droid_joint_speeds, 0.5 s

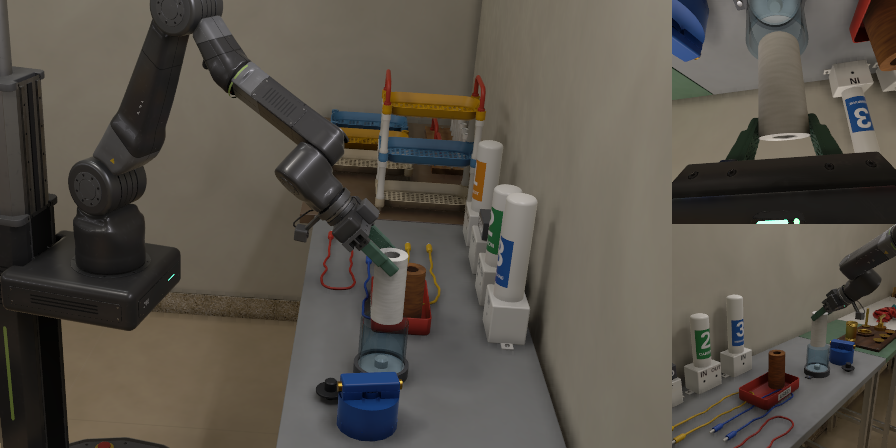R joints 15 35 81 44 24 -56, 682 -156 1070, 74 9 -66, -11 99 0, 56. Torso joints 500. Camera 899 -1628 1743, -20 90 -38, 97 24 6

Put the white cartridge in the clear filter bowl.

[0.07, 0.25, 0.04, 0.63, -0.12, -0.72, 0.58, 0.000]
